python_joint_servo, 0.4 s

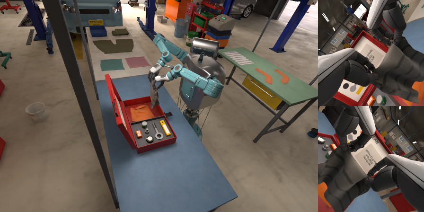R joints 131 23 -98 115 67 -72 78, 504 -7 313, 24 0 -97, 91 34 23, 0, tips 23 45 121, 21 59 125, 4 43 123. L joints 139 42 -108 124 69 -63 70, 505 109 314, 25 0 -97, -91 34 -23, 0, tips 18 -41 123, 22 -56 125, 4 -51 126. Torso joints 258. Base. Camera 884 980 1030, -32 -66 -68, -93 35 9
right.servo_j([2.279, 0.406, -1.711, 2.000, 1.175, -1.254, 1.359])
right.gripper.move(0.000)
right.move_thumb(0.023, 0.045, 0.121)
right.move_index(0.021, 0.059, 0.125)
right.move_middle(0.004, 0.043, 0.123)
left.servo_j([2.418, 0.730, -1.879, 2.169, 1.212, -1.098, 1.224])
left.gripper.move(0.000)
left.move_thumb(0.018, -0.041, 0.123)
left.move_index(0.022, -0.056, 0.125)
left.move_middle(0.004, -0.051, 0.126)
torso.move(0.258)
base.move(0.000, 0.000, 0.000)

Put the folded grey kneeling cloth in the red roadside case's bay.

right.servo_j([2.223, 0.391, -1.741, 2.035, 1.106, -1.254, 1.422])
right.move_thumb(0.021, 0.073, 0.105)
right.move_index(0.020, 0.034, 0.113)
right.move_middle(0.005, 0.037, 0.118)
left.servo_j([2.356, 0.749, -1.906, 2.220, 1.123, -1.091, 1.281])
left.move_thumb(0.020, -0.073, 0.106)
left.move_index(0.019, -0.034, 0.114)
left.move_middle(0.005, -0.035, 0.117)
